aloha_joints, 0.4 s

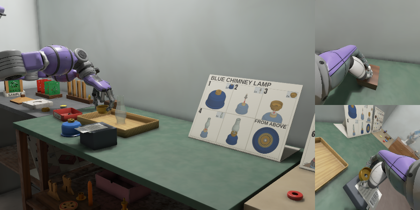R joints 151 36 -112 79 -106 82 -94, 671 -250 152, 2 2 -100, 73 -68 1, 44, tips 15 15 124, 24 74 125, 6 75 125, -11 43 56. L joints 123 37 -87 56 53 -54 96, 795 312 74, 44 -31 -84, -58 -82 0, 8, tips 15 -31 124, 16 -63 126, 7 -43 74, -10 -41 66. Torso joints 275. Base. Camera 484 -1656 482, 28 93 -22, 96 -29 0
[2.152, 0.654, -1.524, 0.986, 0.929, -0.951, 1.679, 0.08, 0.015, -0.031, 0.124, 0.016, -0.063, 0.126, 0.007, -0.043, 0.074, -0.010, -0.041, 0.066, 2.633, 0.628, -1.948, 1.387, -1.854, 1.439, -1.639, 0.46, 0.015, 0.015, 0.124, 0.024, 0.074, 0.125, 0.006, 0.075, 0.125, -0.011, 0.043, 0.056, 0.275, 0.000, 0.000, 0.000]

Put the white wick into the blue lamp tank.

[2.150, 0.654, -1.524, 0.985, 0.927, -0.949, 1.680, 0.00, 0.015, -0.036, 0.124, 0.017, -0.054, 0.126, 0.007, -0.043, 0.074, -0.010, -0.041, 0.066, 2.633, 0.627, -1.948, 1.386, -1.854, 1.439, -1.640, 0.31, 0.016, 0.028, 0.122, 0.023, 0.068, 0.124, 0.006, 0.068, 0.124, -0.011, 0.043, 0.056, 0.275, 0.000, 0.000, 0.000]
